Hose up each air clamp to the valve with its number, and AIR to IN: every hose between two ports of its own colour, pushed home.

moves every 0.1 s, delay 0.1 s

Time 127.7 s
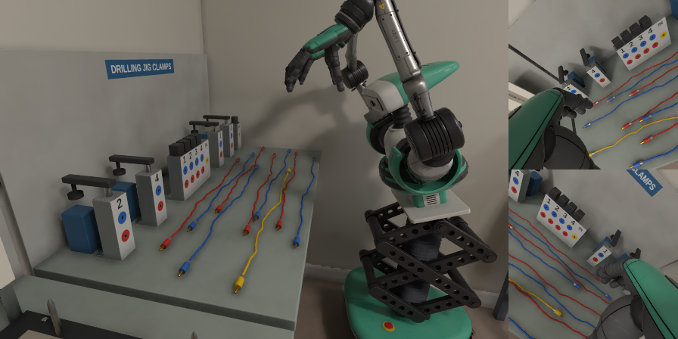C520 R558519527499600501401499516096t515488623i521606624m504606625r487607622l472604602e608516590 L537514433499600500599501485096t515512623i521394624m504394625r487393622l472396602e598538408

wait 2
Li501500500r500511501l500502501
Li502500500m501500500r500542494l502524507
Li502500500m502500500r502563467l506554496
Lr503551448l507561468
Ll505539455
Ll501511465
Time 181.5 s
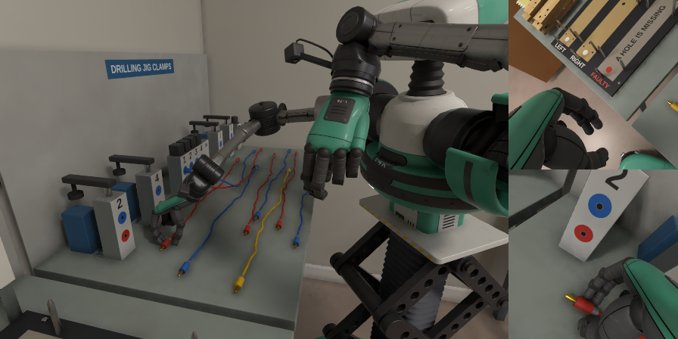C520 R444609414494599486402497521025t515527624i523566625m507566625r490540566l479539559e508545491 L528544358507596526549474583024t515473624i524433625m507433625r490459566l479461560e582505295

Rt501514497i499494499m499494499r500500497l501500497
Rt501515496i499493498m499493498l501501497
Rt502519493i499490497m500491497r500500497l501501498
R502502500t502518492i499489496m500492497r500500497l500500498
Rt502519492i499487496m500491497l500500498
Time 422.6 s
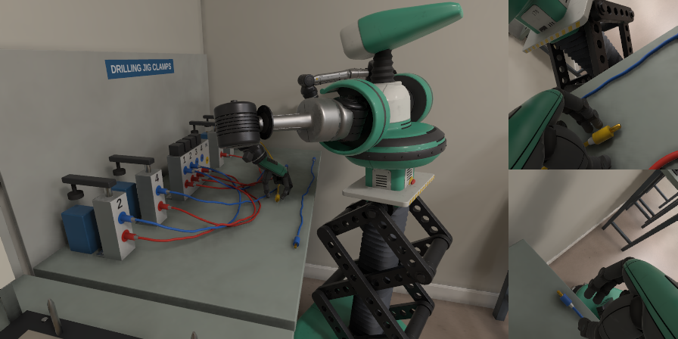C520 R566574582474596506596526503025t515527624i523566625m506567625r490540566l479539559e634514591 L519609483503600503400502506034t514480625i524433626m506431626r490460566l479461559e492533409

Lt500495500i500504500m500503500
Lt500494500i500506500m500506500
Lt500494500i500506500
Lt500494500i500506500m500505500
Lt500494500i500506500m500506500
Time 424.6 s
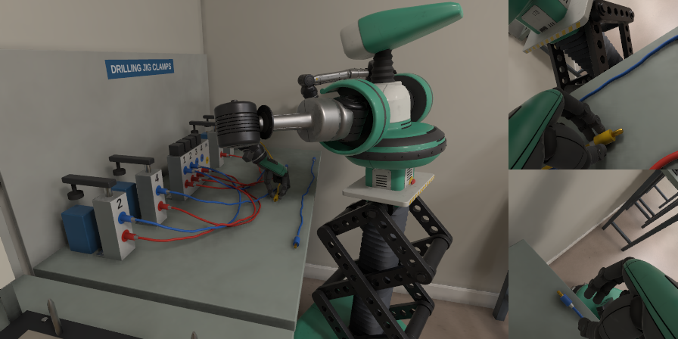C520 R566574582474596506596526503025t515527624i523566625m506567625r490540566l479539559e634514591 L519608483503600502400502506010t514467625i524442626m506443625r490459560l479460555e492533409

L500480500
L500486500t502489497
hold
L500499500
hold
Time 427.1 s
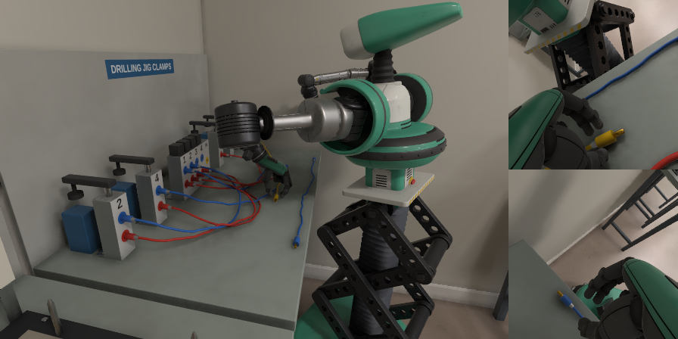C520 R566574582474596506596526503025t515527624i523566625m506567625r490540566l479539559e634514591 L519608483503600502400502506025t514473624i524433626m506434625r490459563l478461557e492534409

Ll500500501
Lr500500502l500500501
L500502500t500499500
L500503500
L500503500
hold
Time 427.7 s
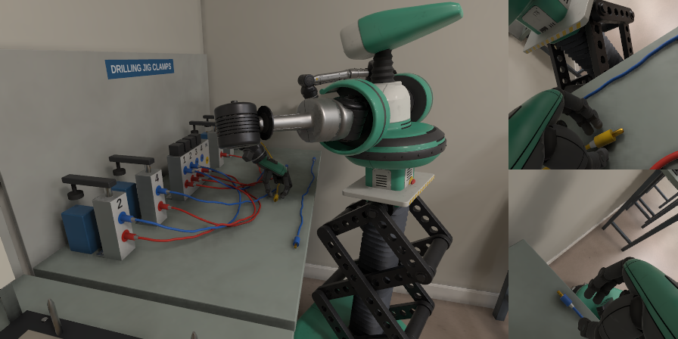C520 R566574582474596506596526503025t515527624i523566625m506567625r490540566l479539559e634514591 L519609483503600502400503506025t515473624i523433626m506434625r490459566l479461559e492534409

hold
hold
L499500500497504501500t500495500i500506500m500505500
L499501501493508501500
L498502502491510501500t500495500i500506500m500505500
L498502502491510501500t500496500i500506500m500505500
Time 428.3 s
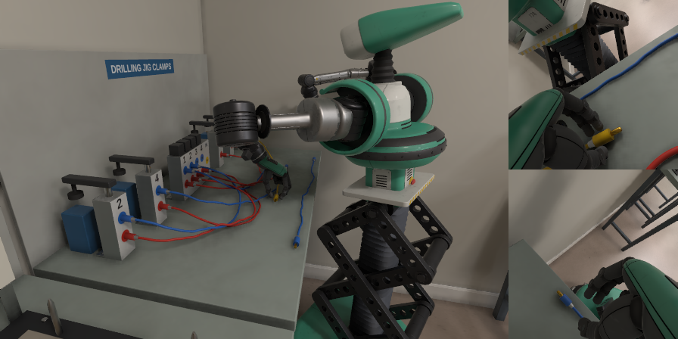C520 R566574582474596506596526503025t515527624i523566625m506567625r490540566l479539559e634514591 L519609483502600498401502512017t515469624i523437626m506437625r490459566l479461559e490533413

L499501501495506501500t500501500i500501500m500505500e495494518
L500500500498502501500t500496499i500504499m500502499
Lt501484495i499508497m500505497r500500498l500500498
Lt502473490i498513495m499509495r500500497l501500497
Lt503471488i497514494m499511494
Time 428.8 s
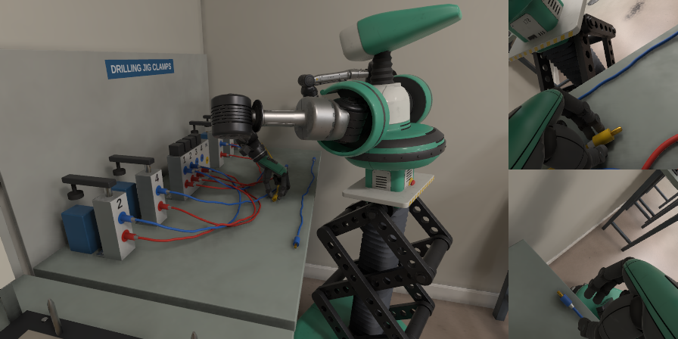C520 R566574582474596506596526503025t515527624i523566625m506567625r490540566l479539559e634515592 L518609483500599489402502521012t515468624i524440626m506441625r490459566l478461559e487531421

Li497515494m499512495r500500497l501499497
L500496500m500512494r500500497
L500492500l500500498
L500486500m500512494r500500497l500500498
L500480501
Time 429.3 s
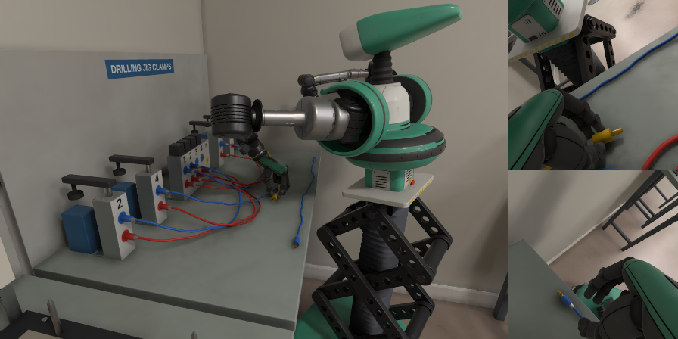C520 R566574582474596506596526503025t515527624i523566625m506567625r490540566l479539559e634515592 L518608483500599489402502521009t515465624i524441625m506441624r490460561l479460555e488531421

L498471503500502500500i497516494m499513494r500499497l500499498
L494466506500505501500
L492472510501511502500
L490482512501516504500t504472488r500499498l500499499
L489489513501518504500
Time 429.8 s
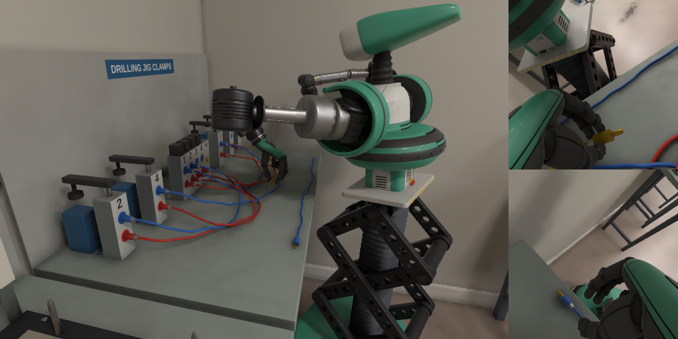C520 R566574582474596506596526503025t515527624i523566625m506567625r490540566l479539559e634515592 L516594485498599490404500528009t515465624i525441626m507442625r490459558l478459552e488527421

L488491514501518504500
L488493514501518505500
L487494514501518505500
L487495514501518505500e500489523
L486497514501518505500
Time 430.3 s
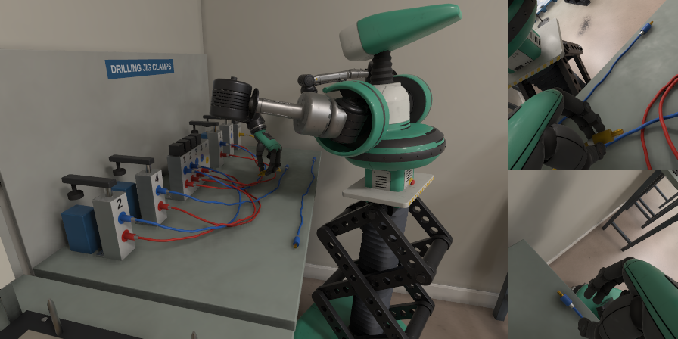C520 R566574582474596506596526503025t515527624i523566625m506567625r490540566l479539559e634515592 L509590492487599494419493558009t515465624i525441626m507442625r490458556l478458551e486523433

L487498514501518505500
L487501514501518504500
L486500514501518504500
L486500514501518504500
L486500514501518505500
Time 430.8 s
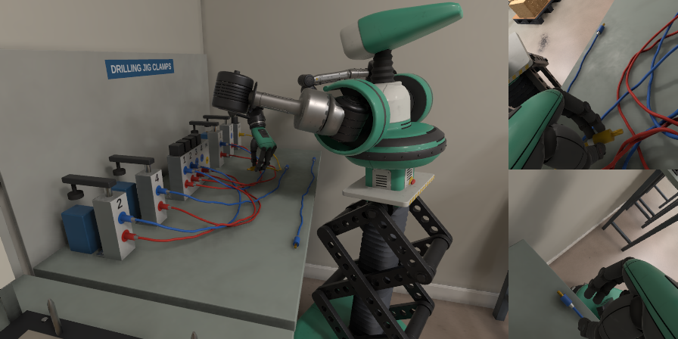C520 R566575582474596506596526503025t515527624i523566625m506567625r490540566l479539559e634514591 L501589500478598501442486581009t515465624i525441626m507442625r490458556l478458551e487519443

L487500514501518505500
L486500514501518505500
L486500514501518505500
L486501514501518505500
L486501514501519504500
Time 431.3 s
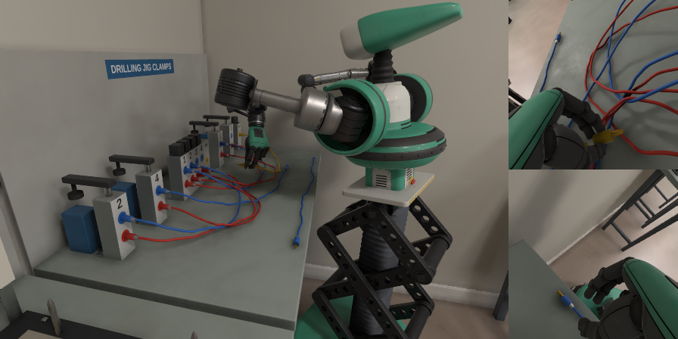C520 R566574582474596506596526503025t515527624i523566625m506567625r490540566l479539559e634514591 L493589508472595511473481594009t515465624i525441626m507442625r490458556l478458551e488518450

L485501514502519504500
L485501513502518505500
L485501512501518505500
L483502512501517504500e502494502
L474505515501511503500e501499505
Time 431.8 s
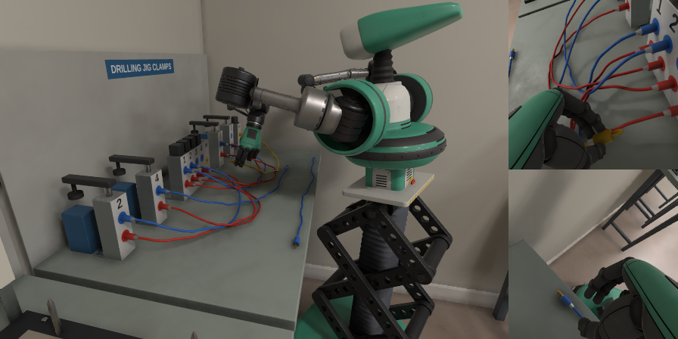C520 R566574582474596506596526503025t515527624i523566625m506567625r490540566l479539559e634514591 L485590515470593522507479597009t515465624i525441626m507442625r490458556l478458551e489518452

L465508517501505502500e501506507
L465511513e500509509
L472508509
L485505504
L495502500
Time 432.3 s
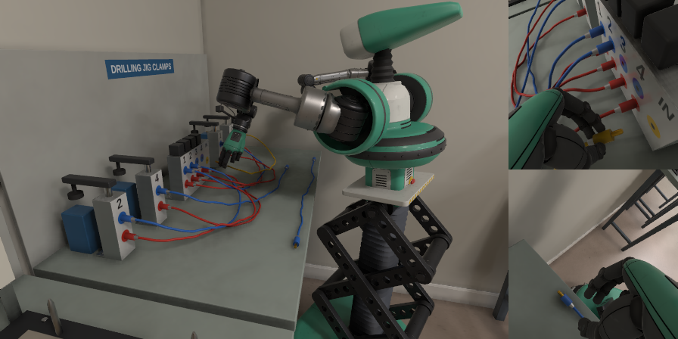C520 R566574582474596506596526503025t515527624i523566625m506567625r490540566l479539559e634514591 L470594522470592526518479596009t515465624i525441626m507442625r490458556l478458551e489519456

hold
hold
hold
hold
L495498506
L489498511
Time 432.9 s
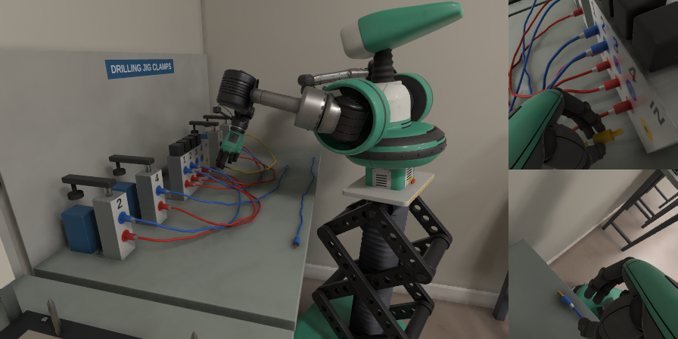C520 R566574582474596506596526503025t515527624i523566625m506567625r490540566l479539559e634514591 L468594523470592526518478596009t515465624i525441626m507442625r490458556l478458551e489520456

L488499510
L489499506
L491499503500501500500
L494499501
L496500500
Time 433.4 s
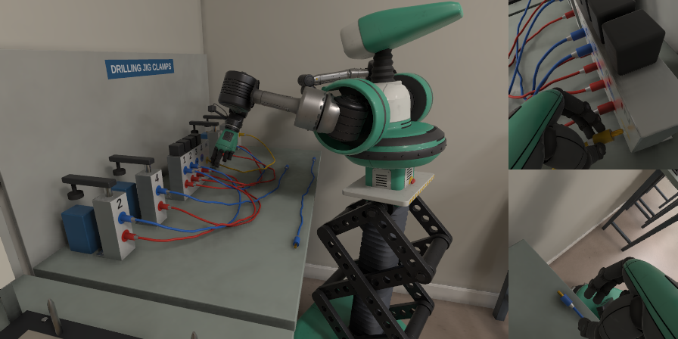C520 R566575582474596506596526503025t515527624i523566625m506567625r490540566l479539559e634514591 L463594526470592526518479596009t515465624i525441626m507442625r490458556l478458551e489521459

L497499501
L498500501
hold
hold
hold
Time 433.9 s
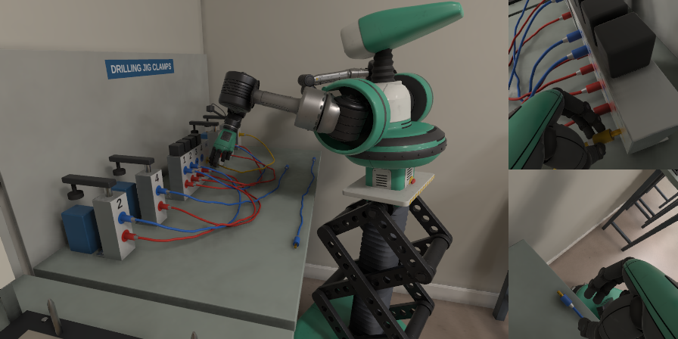C520 R566574582474596506596526503025t515527624i523566625m506567625r490540566l479539559e634514591 L461594527470592526519479596009t514465624i525441626m507441625r490458556l478458551e490521460

L497497501498498493500
L495494502497496486500
L492493504496496483500
L491493504496496483500
L493495504498498489500
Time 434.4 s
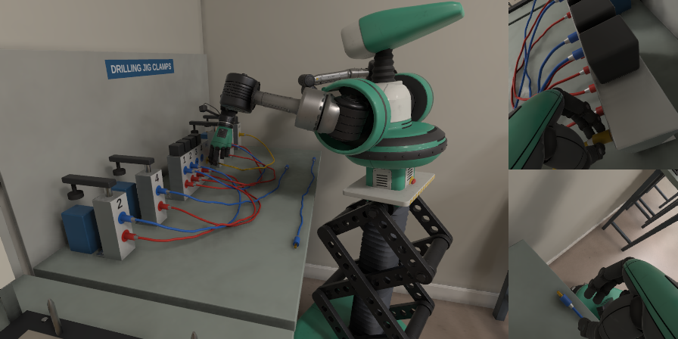C520 R566574582474596506596526503025t515527624i523566625m506567625r490540566l479539559e634514591 L461592527485596522511480597009t514465624i525441626m507441625r490458556l478458551e490523463

L495498502
hold
hold
L496499504500495500500
L493499506500490499500t506465483i495520492m498517491r500499499
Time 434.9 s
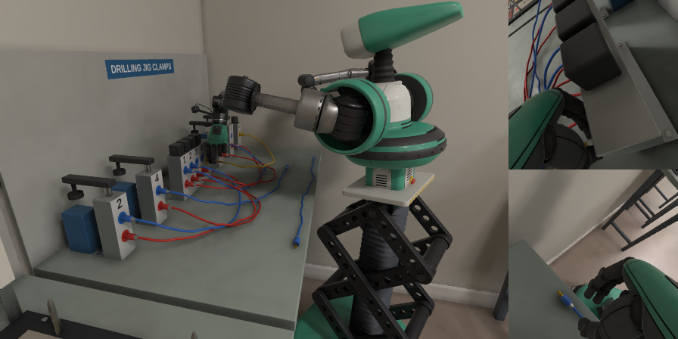C520 R566574582474596506596526503025t515527624i523566625m506567625r490540566l479539559e634514591 L460591527494598520508481598009t514465624i525441626m507441625r490458556l478458551e491524465

L490499508501487499500t506464482m498518491l500500499
L487499509501487500500i496521491
L487499509501492501500t509465482i498523490m502520490
L487499508502498502500
L486500505502506503500
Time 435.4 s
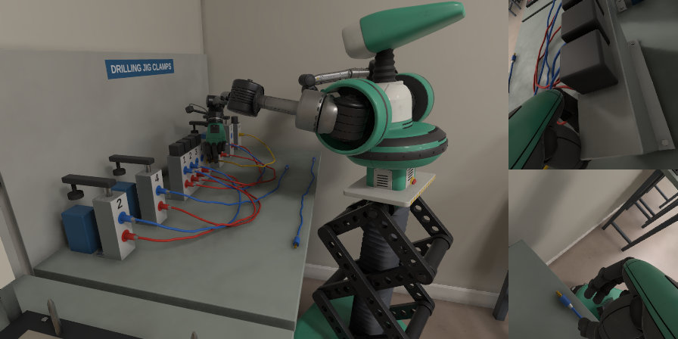C520 R567574582473596506596527503025t515527624i523566625m506567625r490540566l479539559e634514591 L458591529493598518490481598007t508459622i522439626m502436627r490457556l478458551e493527472

L487501503502513503500m496527487
L488501501502515503500
L489500501501513503500
L491499502500506502500
L493499502500499500500
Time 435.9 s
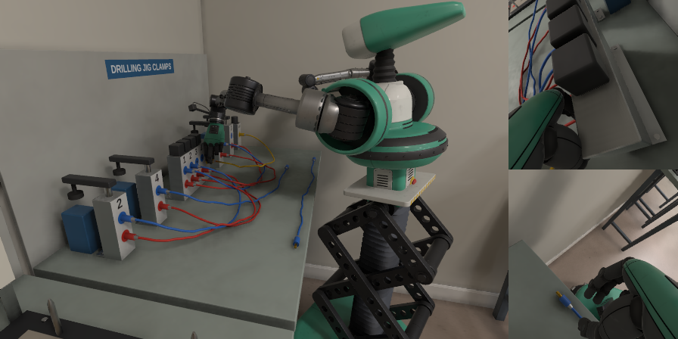C520 R567574582473596506596527503025t515527624i523566625m506567625r490540566l479539559e634514591 L456591529491597521508479597006t506458621i519438627m508436627r490457556l478459551e491524467

L498500501500497499500
L504502499500499498500
L506502497
L507502497499501498500
L507502498
